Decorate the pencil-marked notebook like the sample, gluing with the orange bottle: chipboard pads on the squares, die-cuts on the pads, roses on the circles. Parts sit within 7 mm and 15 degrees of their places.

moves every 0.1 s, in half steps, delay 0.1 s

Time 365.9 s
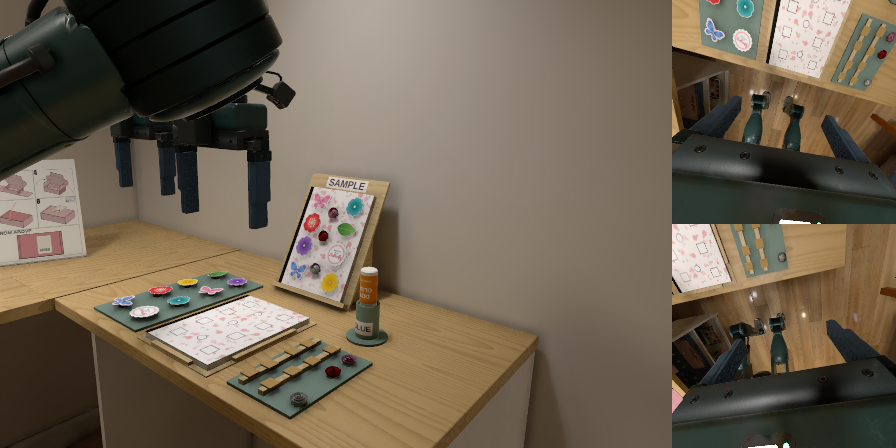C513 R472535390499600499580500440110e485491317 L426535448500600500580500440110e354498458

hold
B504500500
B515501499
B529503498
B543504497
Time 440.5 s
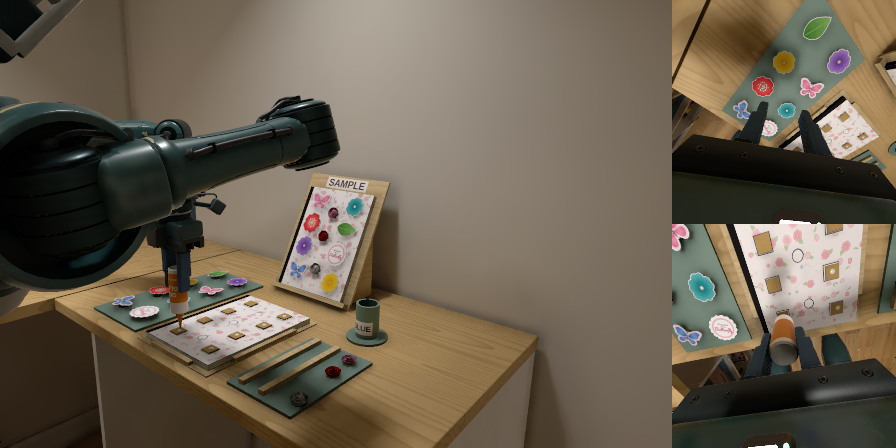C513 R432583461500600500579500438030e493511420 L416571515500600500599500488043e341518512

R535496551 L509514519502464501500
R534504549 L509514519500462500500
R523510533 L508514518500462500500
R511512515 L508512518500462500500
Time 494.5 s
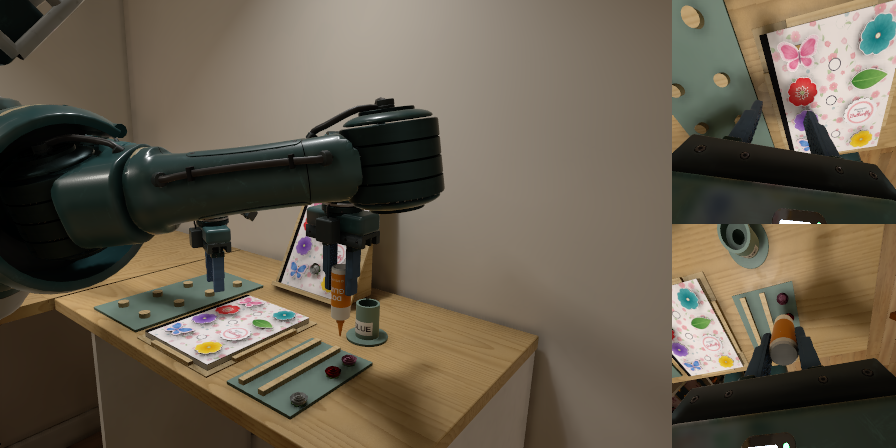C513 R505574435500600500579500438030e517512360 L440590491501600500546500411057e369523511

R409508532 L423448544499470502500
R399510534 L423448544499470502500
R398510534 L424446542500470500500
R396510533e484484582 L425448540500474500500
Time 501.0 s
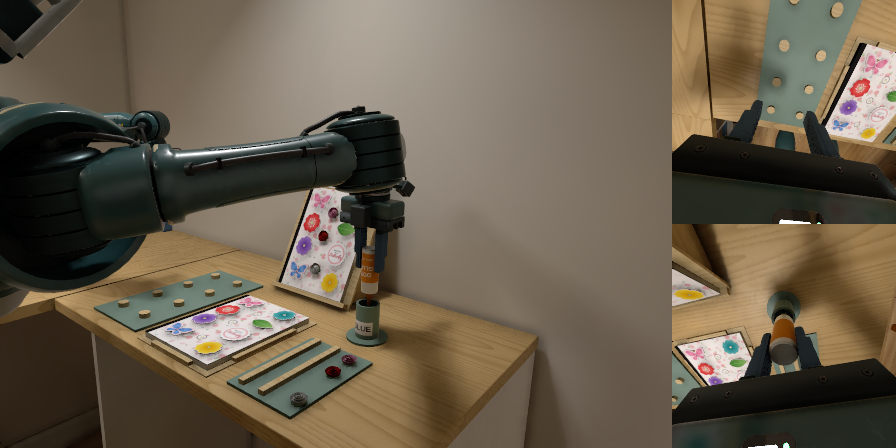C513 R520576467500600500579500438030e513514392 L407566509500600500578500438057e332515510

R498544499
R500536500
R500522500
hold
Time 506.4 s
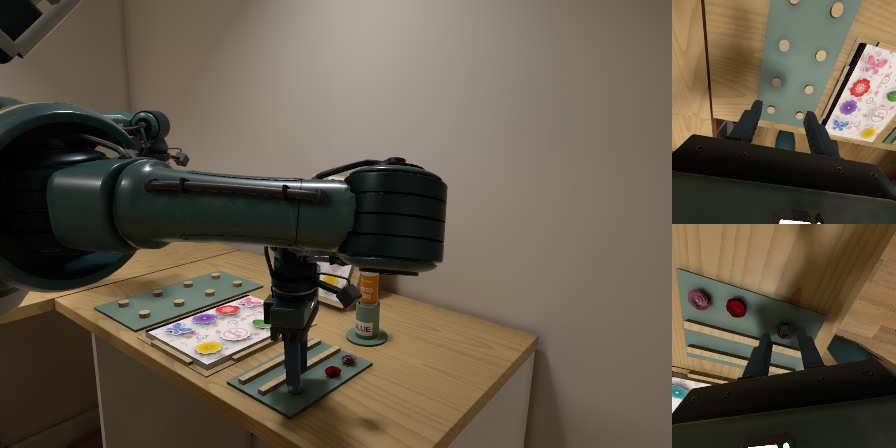C513 R490602417500600500486500401034e517524350 L407566509500600500578500438057e332514510

R500516500
R500508500
hold
hold
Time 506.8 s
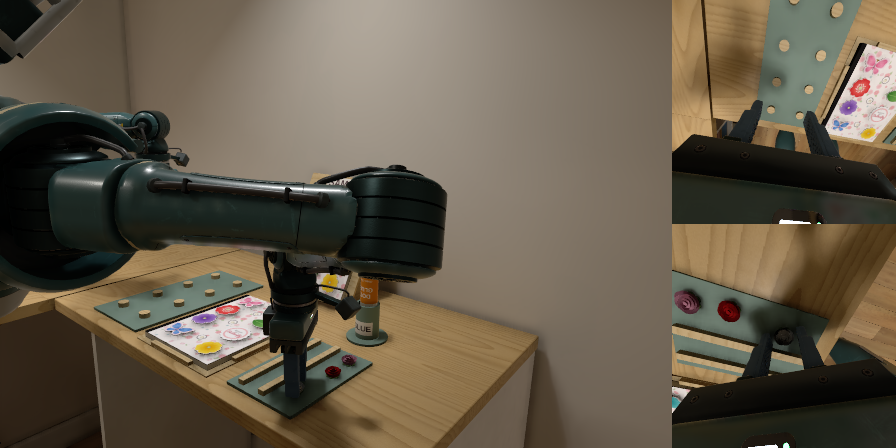C513 R490606417500600500486500401034e517526351 L407566509500600500578500438057e332514510

R500500500
R500500500500500500485
hold
hold
hold
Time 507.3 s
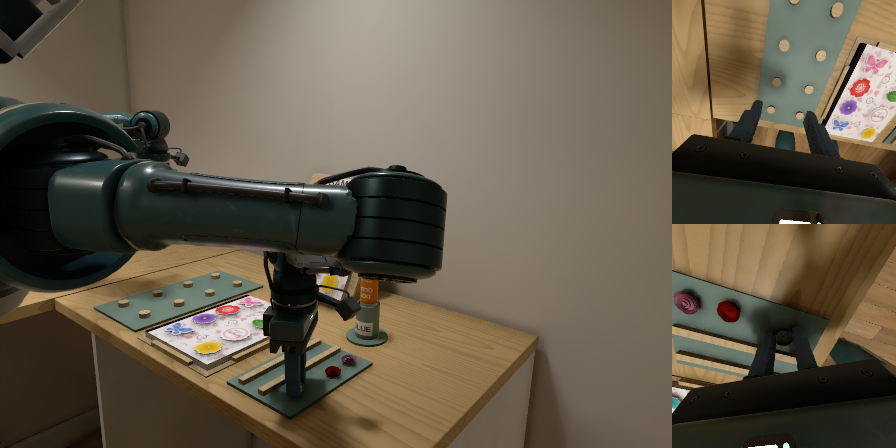C513 R490606417500600500486500401022e517526351 L407566509500600500578500438057e332514510

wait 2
R500496500
R497478501
R491460507
R466454529
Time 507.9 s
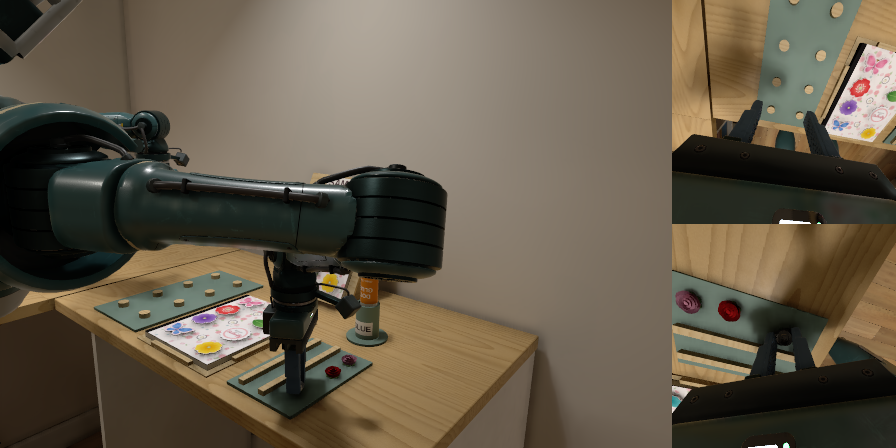C513 R490604417500600500486500401022e517525350 L407566509500600500578500438057e332514510

R441460549
R424476564e509486603 L499500502
R419492570e501490619
R416500572e491498622
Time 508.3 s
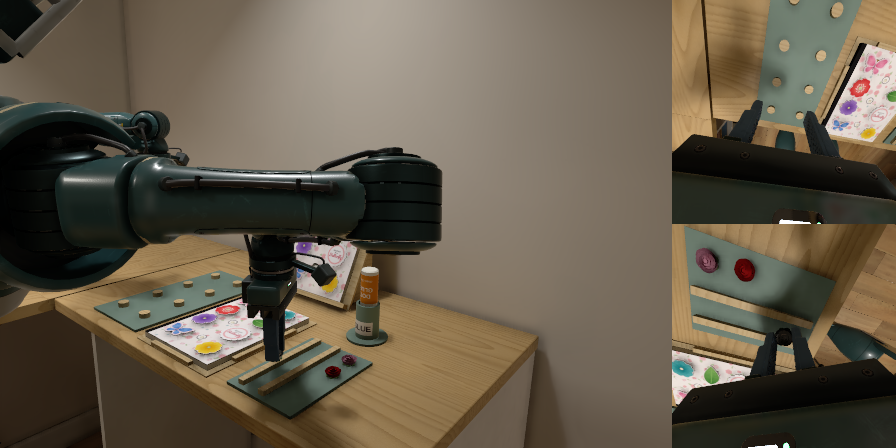C513 R479596426500600500486500401022e518522364 L407566509500600500578500438057e332514510

R415502571e478508623
R415498571e469506617
R416500572e461502611
R419504570
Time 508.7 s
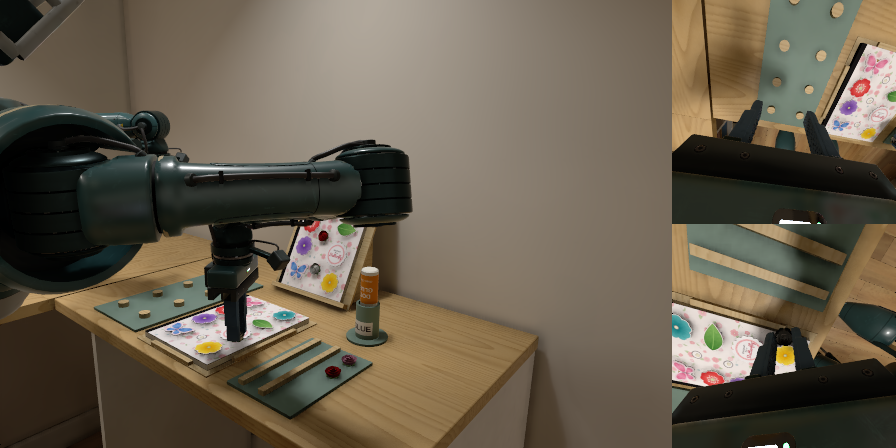C513 R461596441501600499486500401022e514523391 L406566509500600500578500438057e332515510

R424508564
R444516546
R467524528
R487520512
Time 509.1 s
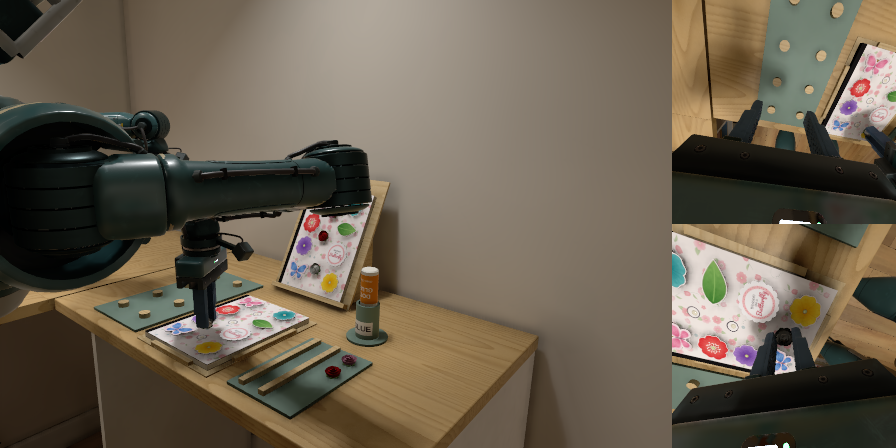C513 R445599454501600499486500401022e503526411 L406566509500600500578500438057e332514510

hold
hold
hold
hold
R500514500
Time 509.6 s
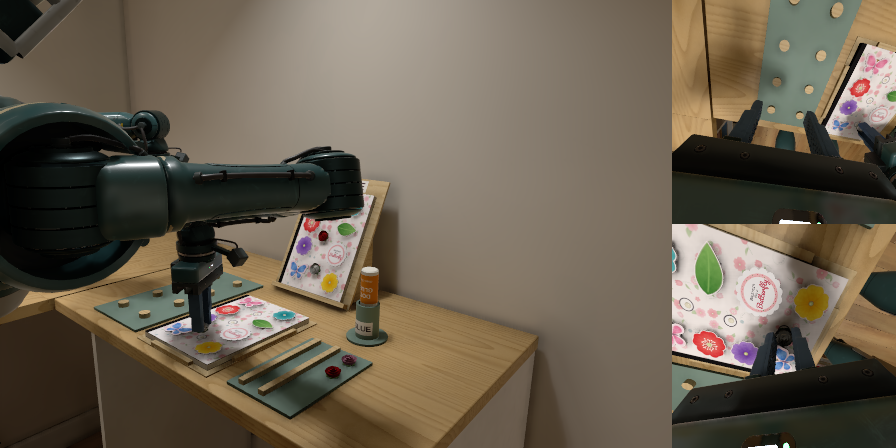C513 R444600455501600500486500401022e502527412 L406566509500600500578500438057e332514510

R498526499
R498522499
hold
hold
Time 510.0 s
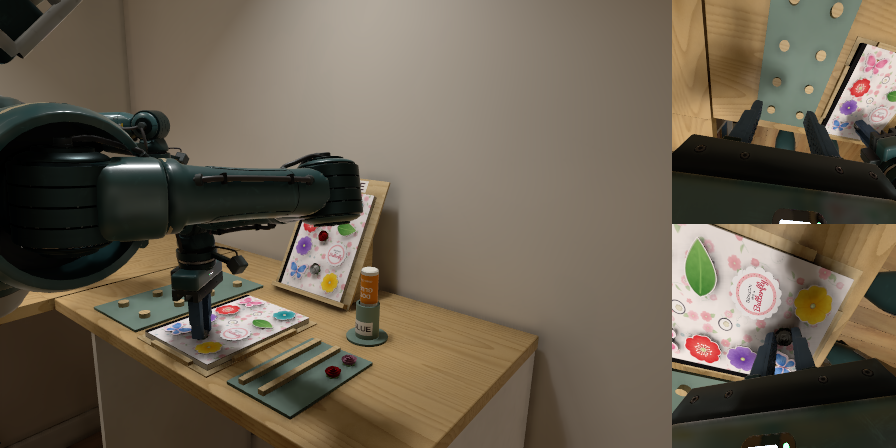C513 R443604455501600500486500401022e502529412 L406566509500600500578500438057e332514510

R500502500499500502512
R500500500
hold
R502496501
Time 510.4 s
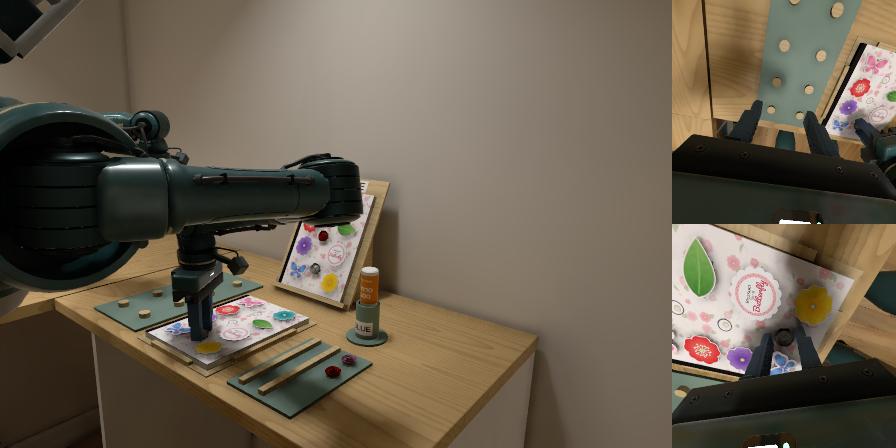C513 R443604455500600499486499401034e502529412 L406566509500600500578500438057e331514510

R507480499502498501500
R518466492502494501500
R549466477501482498500
R578478463499472497500
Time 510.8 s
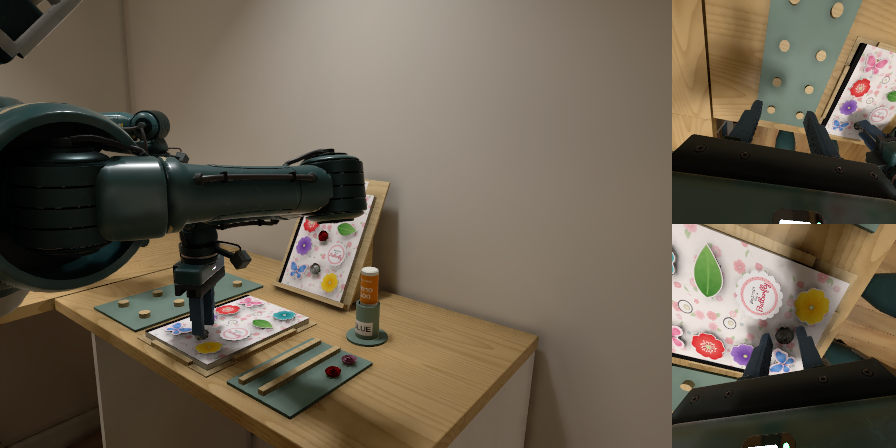C513 R445600454499600500488500401034e504527410 L406566509500600500578500438057e331514510

R590488459498466499500
R588496460500464500500
R582500463500462500500
R580502464498462499500
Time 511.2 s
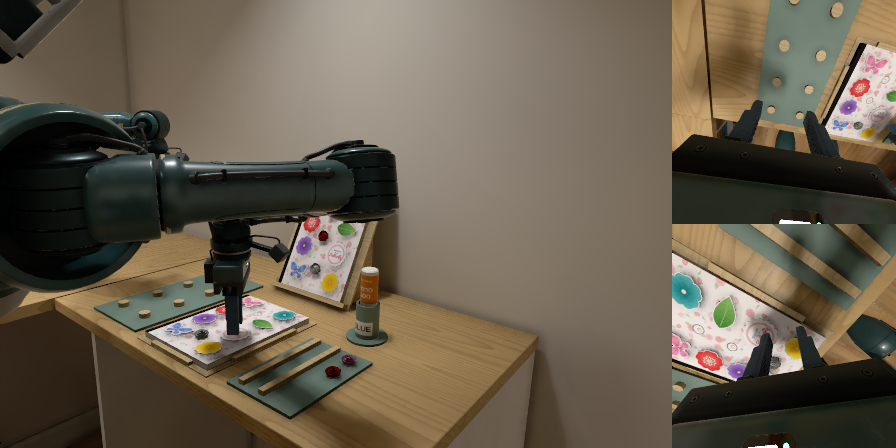C513 R465597446500600501515501401034e515523389 L406566509501600500578500438057e331514510

R577500465498462499500e520488426
R579500466500462500500
R582500464501462498500
R583502461499464497500
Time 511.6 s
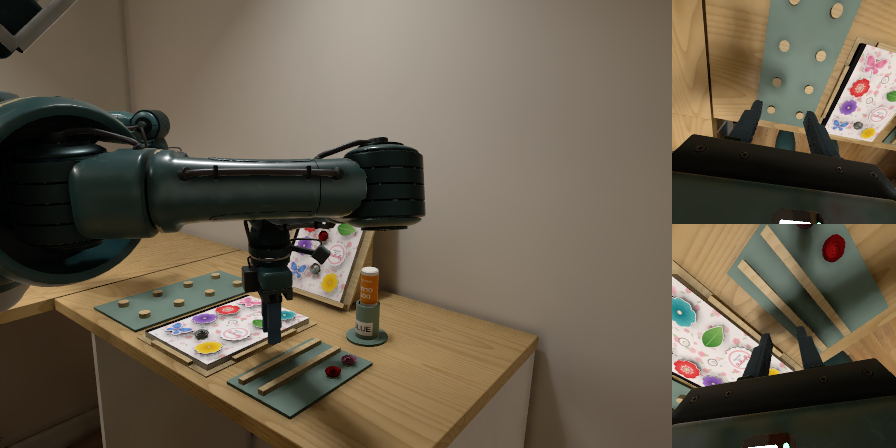C513 R482597438499600500542501409034e518522372 L406566509501600500578500438057e331513510

R588502460498464499500
R585508461498466499500
R564518470500474500500
R540526482500484500500
